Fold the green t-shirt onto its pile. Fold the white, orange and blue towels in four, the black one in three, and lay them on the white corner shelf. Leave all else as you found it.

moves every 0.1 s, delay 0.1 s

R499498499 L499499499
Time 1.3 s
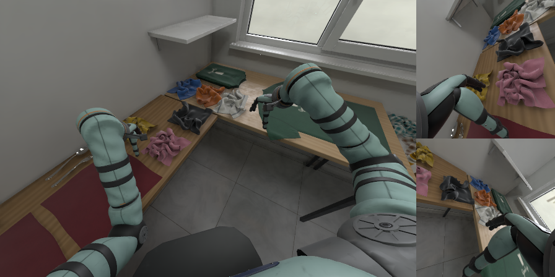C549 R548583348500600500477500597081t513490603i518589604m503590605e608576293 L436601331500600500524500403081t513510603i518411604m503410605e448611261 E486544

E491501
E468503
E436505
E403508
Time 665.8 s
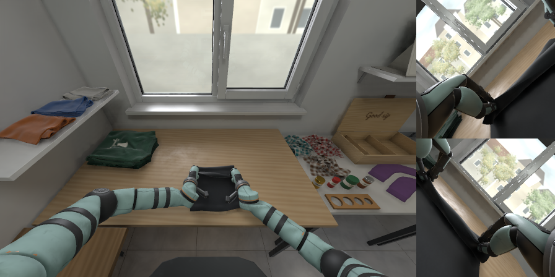C541 R531659358493582557490443581000t509530604i516540605m505543607e584620259 L484658363503582557496557418000t516471604i518458605m504461604e421599293 E500540

Rt506520493i500489495 L500497499i499513495
R500497499t505511497i501499499m499500498 Lt498491497i500503498m499496500
R500496499t504493500i502519503m499516500 L499496499t497508500i502483502m499483502
R501496498t504480500i501529501m499527500 L499496499t497519500i502473500m499470501
R501496496t503476500i500524500m500522499 L500497496t497523500i501478499
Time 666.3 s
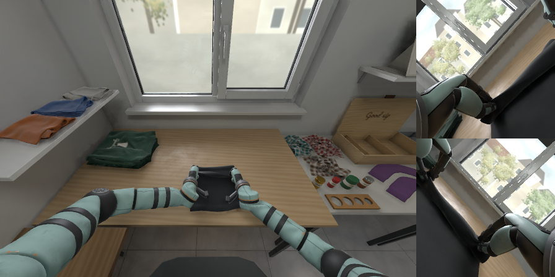C541 R531658358493582557490443581003t510531604i518545606m504547606e584620259 L484657363503582557496557418004t515471604i517454606m504456605e421599293 E500540

R500497493t501483500i500516498m500513498 L500497493t499515500i500485498m500484499
R500498492t500493500 L500498492
R500498492m500502500 L500498491i500497500
R501498492i500501500 L499498491e498500499
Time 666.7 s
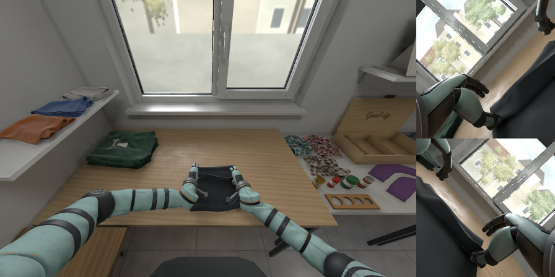C541 R531657356493582557490443581049t513508605i518570605m504570605e585620257 L484657360503582557496557418049t512492604i518430605m503430605e419599292 E500540

R501498492 L499498492e498500499
R501498491 L500498492e498501498
R501498491 L500498492e498502498
R501497492 L499498492e497502498
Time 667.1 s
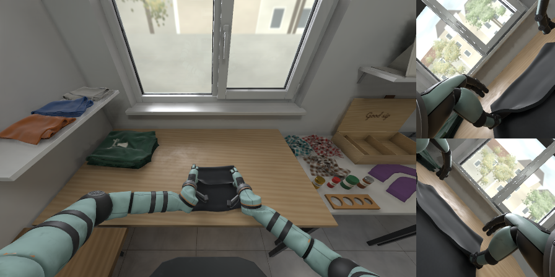C541 R532657353493582557490443581050t513508605i518571605m504571605e586620255 L483656357503582557496557418051t512492604i518429605m503430605e418600291 E500540

R501498492 L499498492e497502497
R500498492 L500497491e498502497
R500497493 L499496492e498501498
R500491495 L499492495e496499500
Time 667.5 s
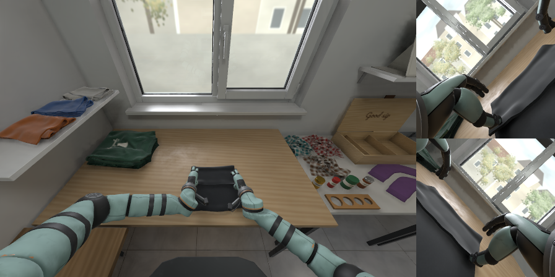C541 R532657350493582557490443581050t513508605i518571605m504571605e588621252 L483656354503582557496557418051t512492604i518429605m503430605e416601290 E500540

R500485497 L500485497e495496502
R501482497496500500500 L501482496496500500500
R501481494491500499500 L502483491491500500500
R500485487487500498500 L504487480488500501500
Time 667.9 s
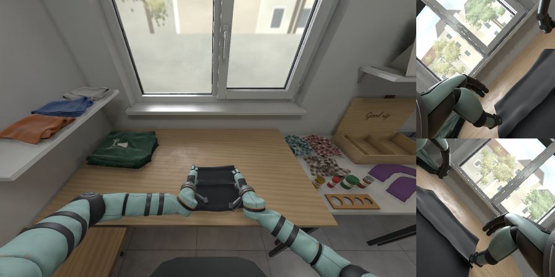C541 R533652348493583555490445583050t513508605i518571605m504571605e590619252 L483651352503584554496555416050t512492604i518430605m503430605e414599290 E500540

R501490480486500498500e510493505 L504492472486500501500e495499498
R502494477485500498500e509494503 L504496470485499501500e497500498
R502498478484500498500e505496503 L504499470484499501500e499503497
R502503479484500497500 L504504472484499500500e500505496
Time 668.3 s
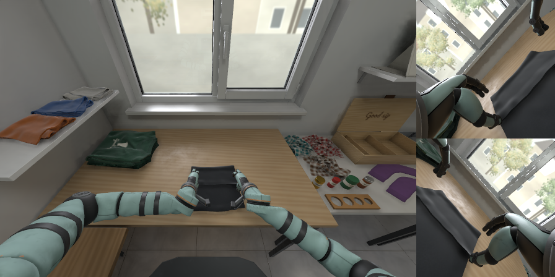C541 R533648340495593536489464592050t513508605i518571605m504571605e595616254 L485648341502593536496536407050t512492604i518430605m503429605e411598290 E500540

R502508480485500497500 L503508475485499500500e502505496
R502509484488500498500 L502509480487499501500
R502507488491500499500 L501508485491500501500
R501504493 L500503491495500500500
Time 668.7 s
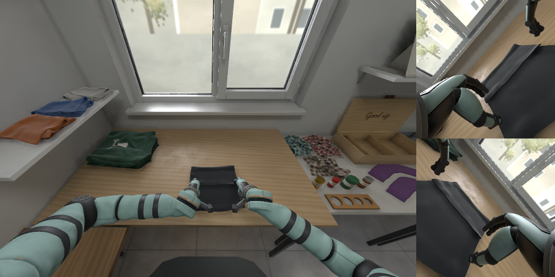C541 R534651331498599515487485598050t513508605i518571605m504571605e596616254 L486651329500599514497514401050t512492604i518430605m503429605e412601288 E500540

R500500497498500500500
hold
L500499500
hold
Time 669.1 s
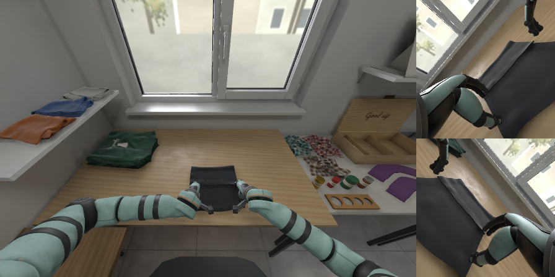C541 R534653329498599510487490599050t513508605i518571605m504571605e596616254 L486652327500600510497510401050t512492604i518430605m503429605e412601287 E500540

hold
R499499500 L499499499
L499499500
L500499500
hold
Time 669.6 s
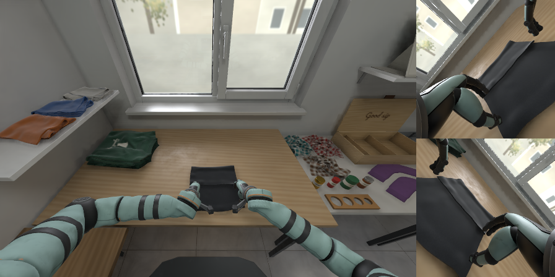C541 R534653329498599510487490599050t513508605i518571605m504571605e595616254 L486653328500600510497510401050t512492604i518430605m503429605e412601287 E500540

hold
R500500497t500502500i500497500m500497500 L500500497t500496500i500503500m500503500
R500502495499501500500t500504500i500495500m500495500 L500502494499500500500t500494500i500505500m500505500
R499503493498501499500t500504500i500495500m500495500 L500503492498500500500i500505500
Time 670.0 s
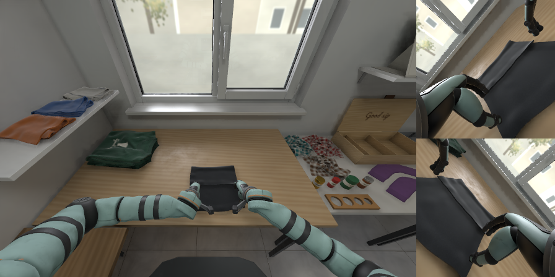C541 R534653329498599510487490599048t513509605i518569605m504569605e595616254 L486653327500600510497510401047t512491604i518431605m503431605e412601287 E500540

R499505492497500499500t500504500i500495500m500495500 L500505491498501500500t500495500i500505500m500505500
R499506492497501500500t500504500i500495500m500495500 L500506491497501500500t500496500i500505500m500505500
R500507492497501500500t500504500i500496500 L500507492497501500500t500496500
R500508493497500499500t500504500 L500508493497501500500m500501500
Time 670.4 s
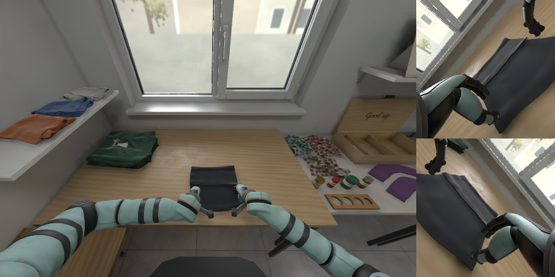C541 R534656326499600506489494599037t513514605i518563605m504563605e594617252 L486656323500600506496506400035t513485604i518437605m504437605e412603286 E500540

R499509494498500499500i500498500m500498500 L500509493497500500500t501492499i500506499m500502500
R499509495498501500500t500509498i499494499m500497499 L500509494497500500500t500499500i500501500m500501500e501501501
R500509496497500500500t500501500i500499500m500500499 L499509496498500500500i500499500e501500502
R500507497i500501500m500501500 L499507497499500500500
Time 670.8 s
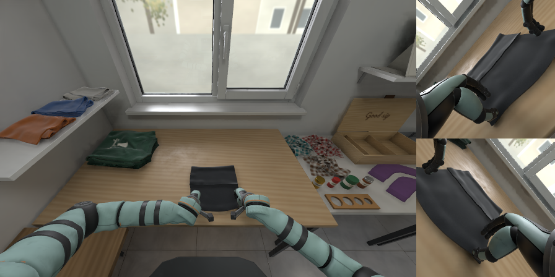C541 R534660323500600502489498599027t513520604i518559605m504560605e594618251 L486660321500600501495501400028t513480604i518441605m504439605e412603285 E500540

R500504498499500500500 L500504498499500500500
R500502498 L500502498
hold
L500499499
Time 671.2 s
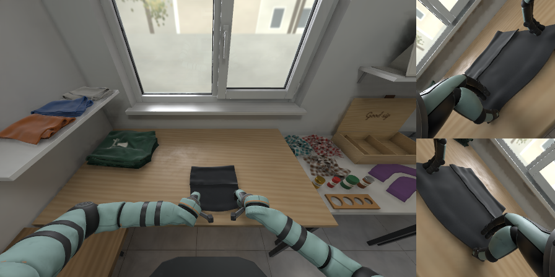C541 R534663323500600500489500599031t513518605i518561605m504561605e593618251 L486663320500600500495500400031t513482604i518439605m504439605e412604285 E500540

hold
hold
R500502498 L500502497
R500505496 L500505496
R500506496 L499506497
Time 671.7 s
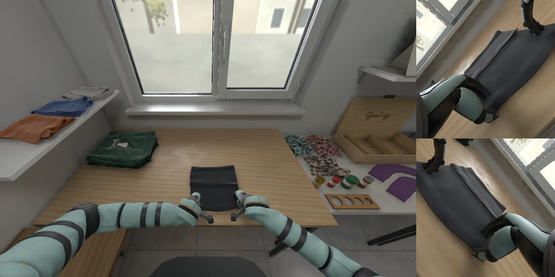C541 R534664322500600500489500599031t513518605i518561605m504561605e594618250 L486664320500600500495500400031t513482604i518439605m504439605e413604285 E500540

R500506498 L499506498
R500504499 L500504499
hold
hold
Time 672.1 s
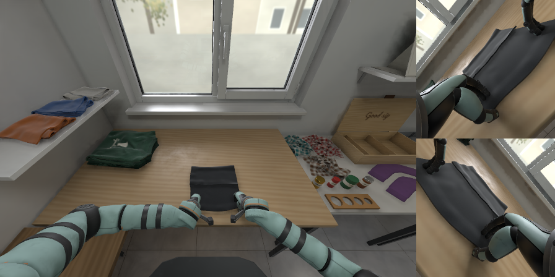C541 R534666322500600500489499599031t513517605i518561605m504561605e593619250 L486666320500600501495501400031t513482604i518439605m503439605e413605284 E500540

Rt500506499i500496500m500496500 L500501498t500495500i500504500m500504501
R500501498
R500501497t500505500i500496500 L499501497i500504500
R501501496t500503500i500496500m500496500 L499501496t500496500i500504500m500505500
R501501496t500503500i500496500 L499501496t500496500i500504500m500505500
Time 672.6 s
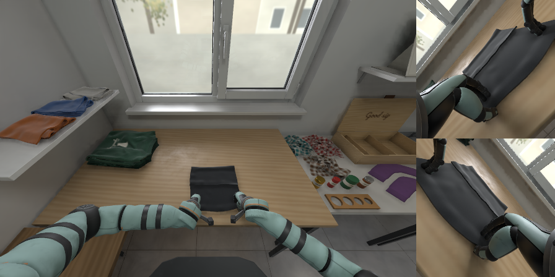C541 R534666322499600501489499599023t513523604i518558605m504558605e593619249 L486666319500600501495501400024t513478604i518442605m503442605e413605284 E500540

R500501496t500503500i500495500m500496501 L500501496i500505500
R500501496t500503500i500495500m500496501 L500501497t500496500i500505500m500504500
R500501496t500503500i500495500m500496500 L499501497t500496500i500505500m500504500
R501501496t500504500i500495500m500495500 L499501496t500495500i500505500m500504500
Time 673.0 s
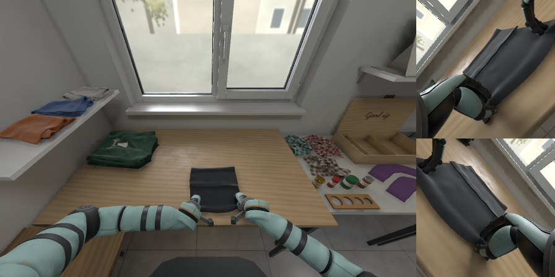C541 R534666321499600501489499599016t513525604i518554605m504554605e594619249 L487666318500600501495501400016t513474605i517446605m503447605e413606284 E500540

R501501496i500494500m500495500 Lt499495500i500505500m500504500
R500501496t499504500i500494500 L500501496t499495500i500505500m500505500
R500502496t499505500i500493499m500496500 Lt499494500i500506500m500505500
Ri500493499m500496500 L499502497t499493499i500506500m500505500
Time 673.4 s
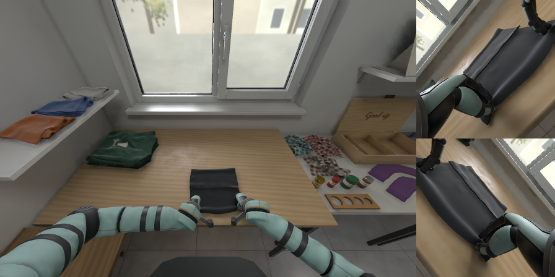C541 R534666320499600501489499599008t513528605i518549606m504549605e594619248 L487665318500600501495501400008t513471605i517451606m503450605e413606283 E500540

R501502498t500507499i500498499m500495500 Lt499492499i500501500m500506500
Rt500502499m500495500 Lt499496498i500500499m500506499
Rt500504499i499496499m500499500 Lt499492498i500506499m500502499
Rt500510497i499491498m500498499 Lt500486495i500511497m500504497
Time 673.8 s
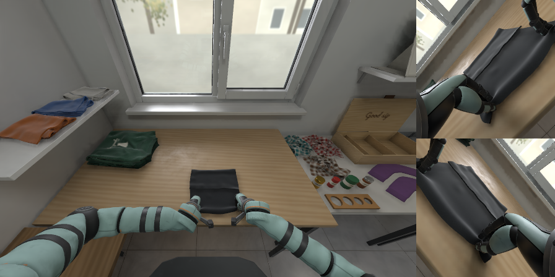C541 R534665320499600501489499599005t513529605i518548606m504546606e594619248 L487665317500600501495501400004t514470606i517452606m503454606e413606283 E500540

Rt501517494i499487496m500496498 Lt501479493i499515495m500506497
Rt502521492i499485494m500495497 Lt501476491i499515494m500506497
Rm500495497 Lm501505498
Lm501505498
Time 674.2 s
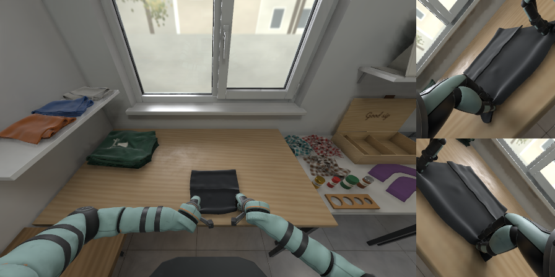C541 R534665320499600500489500599002t513530605i519545606m503545605e594619248 L487665317501600500495500400000t513469606i516458605m503457604e413606283 E500540

hold
Ri497489495 Lt503476491
hold
R501501499e501498502 L499500499i502513495
R501497500500501499500e501498502 L499496500
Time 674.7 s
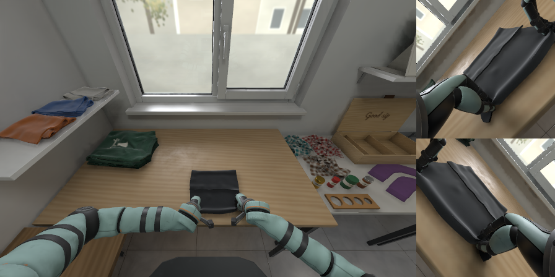C541 R534665320499600500489500599000t513531605i519543605m503544604e594619248 L487666317501600500495500400000t512469606i515458605m504458604e413606283 E500540

R501492501 L499491501
R500487502500502500500 L499485502
R500483503499503500500 L498481503499500500500e497492507
R499480505498502499500 L498478506498500500500
